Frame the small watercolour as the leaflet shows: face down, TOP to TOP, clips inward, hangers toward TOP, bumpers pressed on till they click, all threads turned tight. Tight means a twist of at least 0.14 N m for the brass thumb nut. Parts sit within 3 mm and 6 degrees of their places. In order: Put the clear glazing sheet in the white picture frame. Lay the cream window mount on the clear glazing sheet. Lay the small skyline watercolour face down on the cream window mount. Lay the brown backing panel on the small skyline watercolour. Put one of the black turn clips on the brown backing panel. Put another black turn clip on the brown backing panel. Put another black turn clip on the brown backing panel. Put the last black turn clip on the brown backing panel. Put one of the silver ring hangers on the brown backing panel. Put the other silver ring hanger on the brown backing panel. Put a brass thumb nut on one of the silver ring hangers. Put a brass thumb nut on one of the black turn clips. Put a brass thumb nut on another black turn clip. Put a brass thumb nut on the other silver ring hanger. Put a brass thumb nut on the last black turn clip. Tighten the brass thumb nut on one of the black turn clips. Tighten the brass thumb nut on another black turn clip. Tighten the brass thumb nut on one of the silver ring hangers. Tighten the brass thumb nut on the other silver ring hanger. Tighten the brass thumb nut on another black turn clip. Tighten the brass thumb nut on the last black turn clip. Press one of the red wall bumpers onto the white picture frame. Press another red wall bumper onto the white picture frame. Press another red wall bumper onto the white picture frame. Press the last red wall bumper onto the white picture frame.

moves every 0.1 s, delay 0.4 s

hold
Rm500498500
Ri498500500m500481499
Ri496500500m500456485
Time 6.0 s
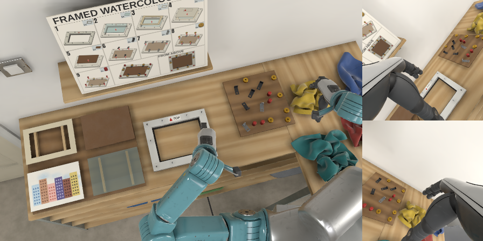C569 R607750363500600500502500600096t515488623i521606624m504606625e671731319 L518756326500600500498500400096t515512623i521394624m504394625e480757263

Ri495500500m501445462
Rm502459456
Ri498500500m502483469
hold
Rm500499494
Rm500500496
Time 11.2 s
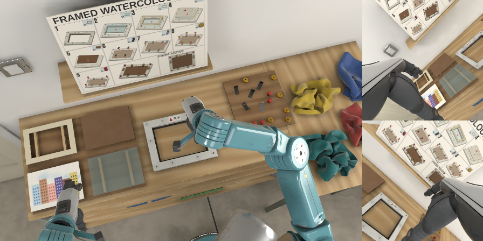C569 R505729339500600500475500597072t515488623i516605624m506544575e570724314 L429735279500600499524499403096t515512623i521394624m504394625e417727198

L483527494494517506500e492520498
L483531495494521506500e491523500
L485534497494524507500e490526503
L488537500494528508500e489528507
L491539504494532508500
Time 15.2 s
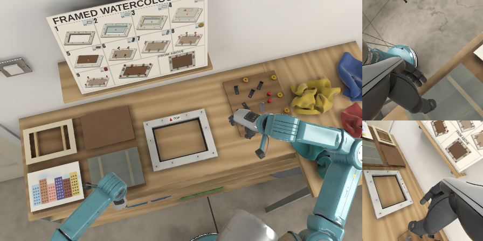C569 R549766345499600500428499569027t515517625i516574626m506544575e627751321 L439819305485581557480441578039t515480624i521426626m504426625e405763240

R552544508500481499500t500501500i500497500m500500499e529511467 Lt500496499i500505499m500503499
R551543508500481499500t500502499i500497499 Lt500498500i500501500m500501500
R548541508500482500500t501512497i502490497m500500498 Lt500496499i500502499m500501499
R542536507500484500500t500501500i500502500m500500501 Lt500499500i500498500m500500501
R532527505500488499500t500501500i500499500m500500501
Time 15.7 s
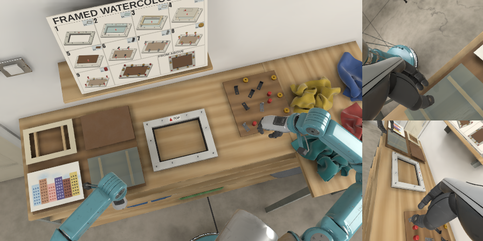C569 R577789350499600500408499540007t515530624i516560625m506544574e652766304 L439819305485581557480441578023t515474625i521436626m504434625e405763240

R521518504500492499500t499495502i498507502 Lt500501500
R511509502i499504501
Lm500500499
R500500500
R499500500500499500500
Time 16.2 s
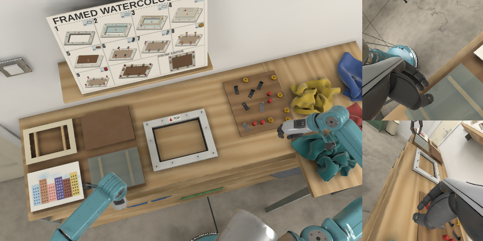C569 R598808353500600500401500514002t515533623i516558624m506544574e659769293 L439819305485581557480441578019t515470624i521436625m504435626e405763241

hold
R500500500
L500501501
L499508503
L498515504
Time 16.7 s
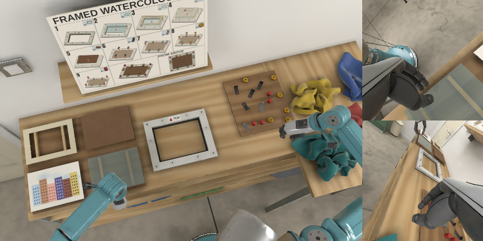C569 R600809353500600500401500511007t515531625i515562625m506544574e659770293 L439819305485581557480441578020t515471624i521436625m504436625e405763241

L498518503
L499515502
L499509504
L498503508
L498501509
L498500507
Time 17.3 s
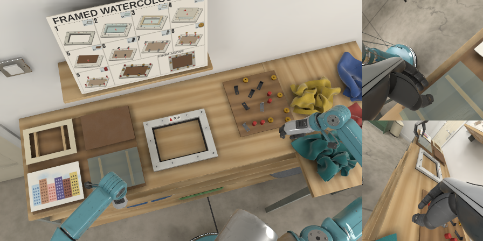C569 R600809353500600500401500511007t515531625i515562625m506544574e659770293 L438824306485581557480441578020t515471624i521436625m504436625e405765242

L499497503503500501500
L500495500507500502500t500499500i500502500m500502500
L501493497510500503500t500498500m500501500
L501492496511500503500t501491498i500506498m500502499
L501491496511500502500t501482494i499511496m500505498
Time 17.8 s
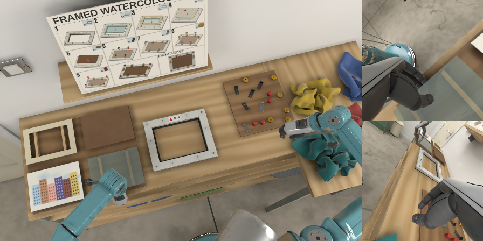C569 R600809353500600500401500511007t515531625i515562625m506544574e659770293 L438826309485581557480441578020t515471624i521436625m504436625e406766244

L501490497509500502500t502481494i499512496m500506498
L500490498507500502500t502482492i499512495m500506497
L500489499506500502500t502484493i500513494m500505498
L500488499504500501500t502483492i500516493m500507498
L500486500502500500500
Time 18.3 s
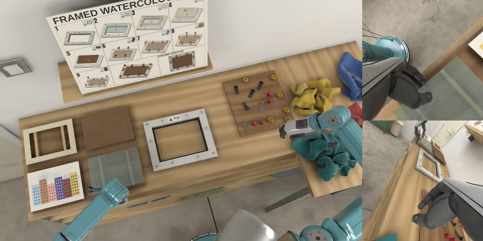C569 R600809353500600500401500511007t515531625i515562625m506544574e659770293 L438822309482569570482428567007t516462622i521442624m504438624e404765237

L499485503t502482492i499516494
L499483506501500500500t502481491i498516494m501506498
L498480510502500501500t502480491m501507498
L498476514504500502500t502479490i498517492
L503474519506500502500e503490514
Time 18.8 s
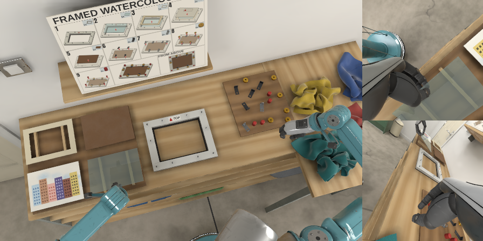C569 R600809353500600500401500511007t515531625i515562625m506544574e659770293 L438816308480562576484422560000t516457621i522444623m504443623e403764233

L513475523507500502500t503477488i501517492m500507497
L530483523505500501500
L546494523503501501500
L555499522503501501500
L556500522t504475488m500505498e527494555
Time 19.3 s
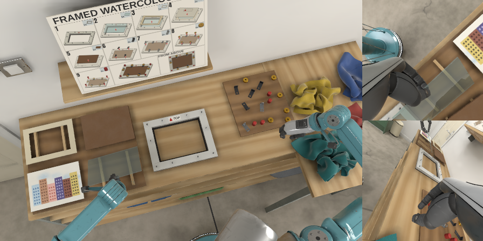C569 R600809353500600500401500511007t515531625i515562625m506544574e659770293 L437804315479558579486418556000t515458622i517446623m505446623e404761237

L556500522502500500500e532493553
L556500522502500500500
L556500521502501500500
L555501521503501500500
L551503520
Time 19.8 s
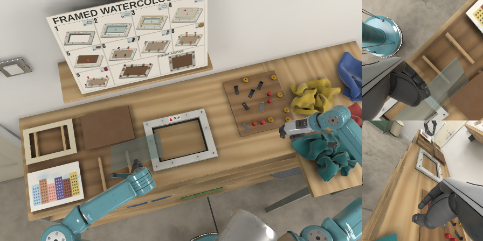C569 R600809353500600500401500511007t515531625i515562625m506544574e659770293 L460800327479552583488415551000t515458622i517446623m505446623e413758262

L545505517
L533507513501501500500
L521508508
L510505504
hold
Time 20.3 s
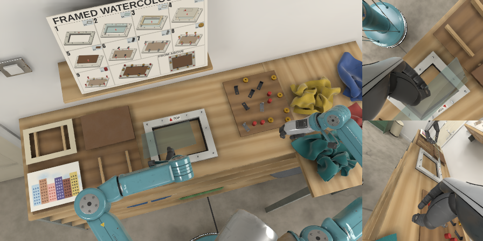C569 R600809353500600500401500511007t515531625i515562625m506544574e659770293 L489801338479549584488413548000t515458622i517446623m504446623e435757285

hold
hold
L499503503499501505500t503476487i503518492m500505498
L498505506498502510500
L499503505499501508500
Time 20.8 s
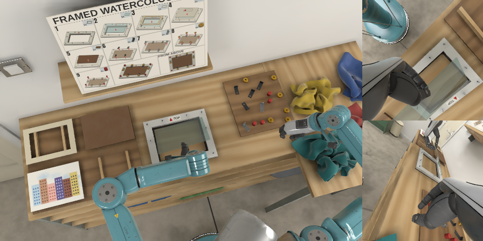C569 R600809353500600500401500511007t515531625i515562625m506544574e659770293 L500803342479549585489413547000t515458622i517446623m504446623e445758291

hold
hold
L499500500500500500500
L500500500
L500501500
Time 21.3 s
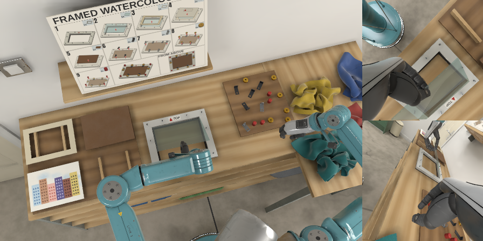C569 R600809353500600500401500511007t515531625i515562625m506544574e659770293 L499805344476548584497413549000t515458622i518446624m504446624e448758293

L500506501501499499500
L500512503501498497500
L499514504
L499512504500500499500
L499508504499500500500
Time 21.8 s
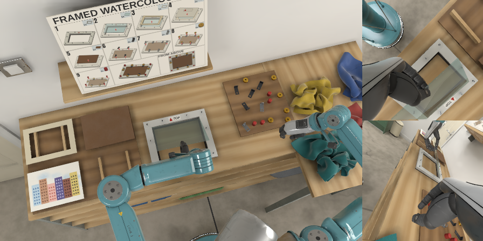C569 R600809353500600500401500511007t515531625i515562625m506544574e659770293 L499805344476548584498413549000t515458622i518446624m504446624e448758293

L499507504497500499500
L500510500492500498500e501502500
L501515496487500497500e502504501
L502518494485500496500
L501519495484500496500
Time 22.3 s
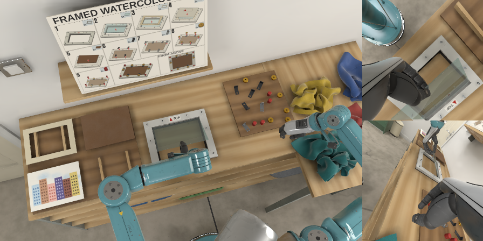C569 R600809353500600500401500511007t515531625i515562625m506544574e659770293 L499811346476549584494413549000t515458622i518446624m504446624e448761293

L501517497485500496500t502477489
L501515497487500496500
L500510498492500498500
Lt502479490i502521490m500508496
L500501500499500500500
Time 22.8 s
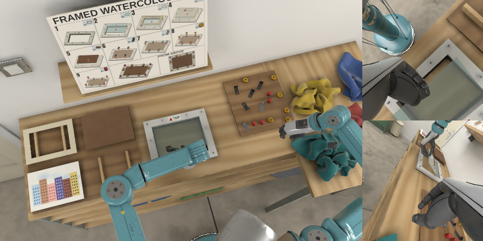C569 R600809353500600500401500511007t515531625i515562625m506544574e659770293 L499818344478565573490424565000t515457621i518445624m504445624e449765294

hold
hold
L501500501498496496500t501484493i501518492m501506497
L502499501496492493500t500495498i501506498m500502499
L502499502493494493500t500501500i500499500m500499500
L501499504490498495500t501501500
